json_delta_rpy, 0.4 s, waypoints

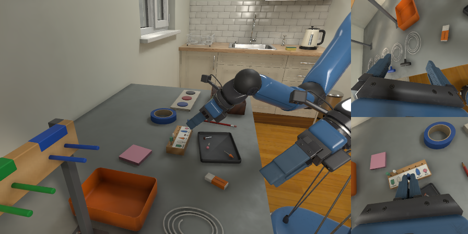R 663 30 78, 68 -15 -72, -30 -95 -8, 9. L 496 336 138, 72 20 -66, -41 -65 -64, 94. Camera 642 657 409, 11 -89 -44, -99 -13 0

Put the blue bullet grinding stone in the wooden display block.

{"right": {"position": {"x": 30.9, "y": -31.9, "z": -3.6}, "rotation": {"roll": -11.7, "pitch": -23.3, "yaw": 10.4}, "grip": 0.08}, "left": {"position": {"x": 0.1, "y": -0.3, "z": 0.2}, "rotation": {"roll": 0.0, "pitch": 0.5, "yaw": 0.0}}}
